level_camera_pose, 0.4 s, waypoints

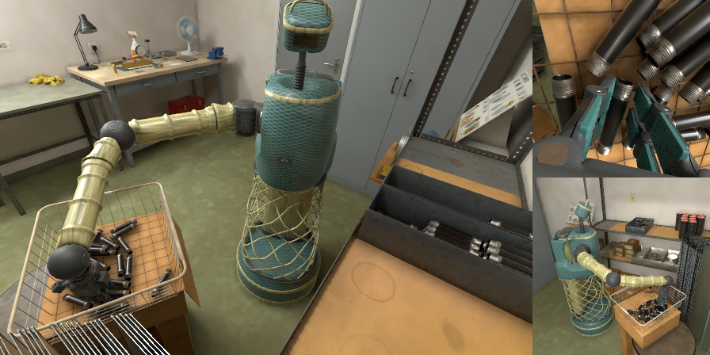R -476 818 471, -2 98 21, -11 -21 97, 26. Base. Camera 1587, 3 58 81, 100 -6 0
R381704368498598521489479597026 B500500500

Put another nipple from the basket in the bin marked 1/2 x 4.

R381704368498598521490479597000
